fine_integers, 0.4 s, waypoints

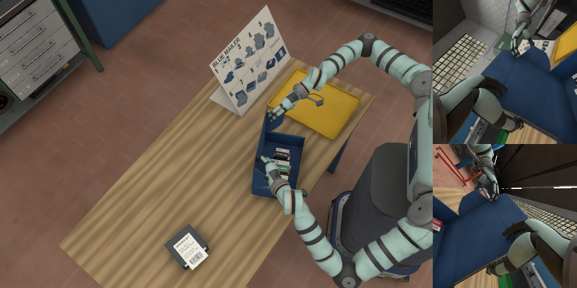R 581 -97 226, 51 30 -81, 43 72 54, 62, tips 11 1 104, 18 76 105, 3 76 106. L 587 134 226, 50 -32 -81, -40 74 -54, 61, tips 13 -2 104, 18 -76 105, 2 -76 105. Base. Camera 497 679 1423, 20 -45 -87, -96 -25 -10
58100,-9662,22567,8157,25190,6507,6243,1118,64,10416,1810,7560,10536,328,7575,10558,58683,13363,22558,-7607,25428,-6527,6143,1313,-174,10408,1807,-7596,10532,214,-7558,10511,0,0,0

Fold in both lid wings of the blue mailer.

57932,-8493,22533,8166,25180,6521,5851,1325,408,10435,1810,7541,10537,327,7569,10563,58244,11897,22580,-7640,25451,-6526,6051,1656,-250,10425,1808,-7558,10528,200,-7615,10513,12,-6,4
